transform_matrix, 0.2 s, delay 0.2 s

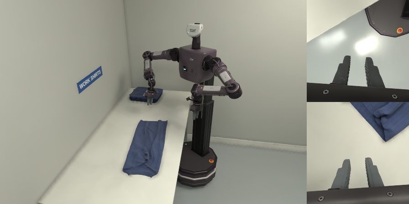R 367 -263 944, 18 -1 -98, 98 8 18, 26. L 237 196 949, 7 0 -100, -99 -8 -7, 26. Base. Camera 1426 1186 1909, -54 -70 -47, -78 62 -4
right matrix: -0.077 0.980 0.181 0.367 0.997 0.081 -0.010 -0.263 -0.024 0.179 -0.983 0.944; gripper: 0.026
left matrix: 0.080 -0.994 0.073 0.237 -0.997 -0.080 0.005 0.196 0.001 -0.073 -0.997 0.949; gripper: 0.026
base: 0.000 0.000 0.000

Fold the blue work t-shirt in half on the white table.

right matrix: -0.078 0.981 0.177 0.372 0.997 0.081 -0.009 -0.263 -0.023 0.176 -0.984 0.943
left matrix: 0.082 -0.994 0.069 0.242 -0.997 -0.082 0.006 0.195 0.000 -0.069 -0.998 0.948
base: -0.049 -0.042 0.112
